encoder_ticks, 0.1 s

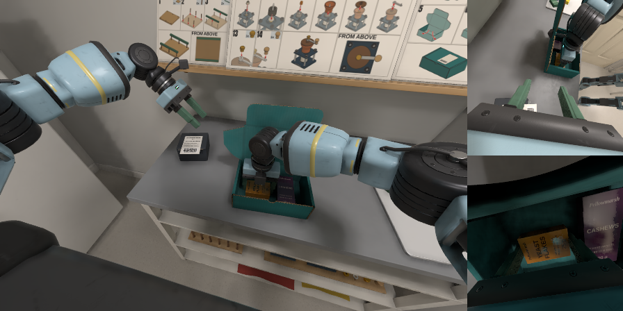R joints 111 2 -108 69 96 -73 62, 530 18 23, 0 -1 -100, 7 -100 1, 83. L joints 120 46 -94 70 133 -76 -66, 598 239 234, 3 -67 -74, -100 -6 2, 55. Torso joints 448. Base. Head 14 44. Camera 169 20 516, 70 17 -69, 24 -97 0
3308,2074,816,2834,3138,1218,2753,83,3412,2576,975,2843,3562,1185,1293,55,448,0,0,2048,2206,2544

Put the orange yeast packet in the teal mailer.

3309,2079,814,2843,3132,1224,2759,97,3412,2576,975,2843,3562,1185,1293,55,448,0,0,2048,2204,2544
